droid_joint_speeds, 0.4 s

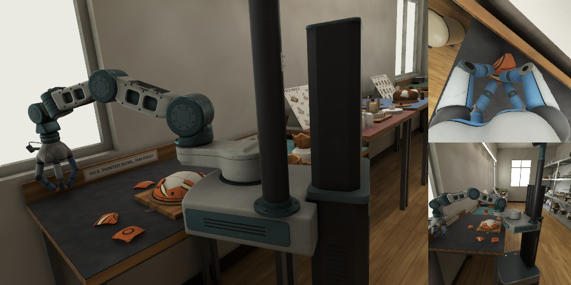R joints 5 -16 59 50 6 68 127, 755 70 56, 5 -3 -100, -52 -85 0, 33, tips 0 -28 157, 12 0 149, 0 24 157, -19 0 154. Torso joints 565. Base. Camera -217 678 371, 47 -86 -22, -88 -46 -11

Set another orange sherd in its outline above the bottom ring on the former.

[0.00, 0.00, -0.02, -0.01, 0.01, 0.03, -0.01, 0.92, 0.000, -0.009, 0.005, 0.014, 0.000, 0.009, 0.000, 0.014, 0.010, -0.015, 0.000, 0.008, 0.000, 0.000, 0.000, 0.000]
